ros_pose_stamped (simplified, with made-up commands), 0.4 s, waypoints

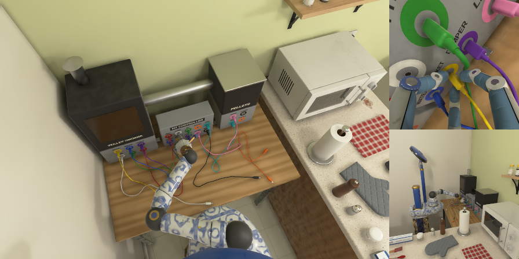R 651 69 58, 73 2 -69, -69 -1 -73, 23, tips 0 -19 146, 17 9 146, -17 11 147. Base. Camera 9 180 1335, 47 -15 -87, -32 -95 -1
pose: {position: {x: 0.6509, y: 0.0685, z: 0.0578}, orientation: {x: -0.657, y: 0.641, z: -0.276, w: 0.285}}
gripper: {position: 0.0227}
thumb: {thumb_x: 0.0000, thumb_y: -0.0189, thumb_z: 0.1464}
index: {index_x: 0.0168, index_y: 0.0090, index_z: 0.1462}
middle: {middle_x: -0.0170, middle_y: 0.0107, middle_z: 0.1468}
base: {forward: 0.0000, left: 0.0000, turn_left: 0.000}

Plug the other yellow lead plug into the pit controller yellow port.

pose: {position: {x: 0.6339, y: 0.0698, z: 0.0589}, orientation: {x: -0.648, y: 0.639, z: -0.289, w: 0.297}}
gripper: {position: 0.0254}
thumb: {thumb_x: 0.0000, thumb_y: -0.0194, thumb_z: 0.1465}
index: {index_x: 0.0183, index_y: 0.0136, index_z: 0.1466}
middle: {middle_x: -0.0170, middle_y: 0.0097, middle_z: 0.1468}
base: {forward: -0.0002, left: 0.0000, turn_left: 0.000}
